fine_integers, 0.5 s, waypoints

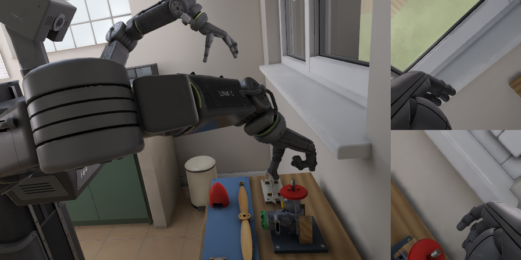R 592 -95 159, 1 3 -100, 98 21 2, 46, tips 13 0 101, 14 81 102, 5 37 73, -9 33 55, -18 32 50. L 480 305 387, 0 0 -100, -100 0 0, 81, tips 13 10 103, 18 -89 104, 3 -90 105, -11 -90 102, -24 -88 86. Base. Camera 450 -599 448, -9 94 -31, 99 5 -15
59153,-9457,15927,-19636,-24421,-449,4636,1302,-30,10067,1406,8054,10211,484,3679,7314,-852,3343,5516,-1800,3245,4956,48004,30544,38667,22202,-22196,-9,8060,1264,1035,10330,1775,-8904,10425,334,-8953,10525,-1056,-9011,10210,-2365,-8788,8574,0,0,0

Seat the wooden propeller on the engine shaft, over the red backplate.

59042,-9506,15861,-19635,-24420,-447,8060,1306,-1062,10331,1906,8954,10411,498,8882,10495,-857,3354,5484,-1772,3247,4969,47930,30562,38689,22203,-22200,3,8060,1265,1035,10330,1775,-8904,10425,334,-8954,10525,-1056,-9012,10210,-2365,-8788,8574,-42,31,-6
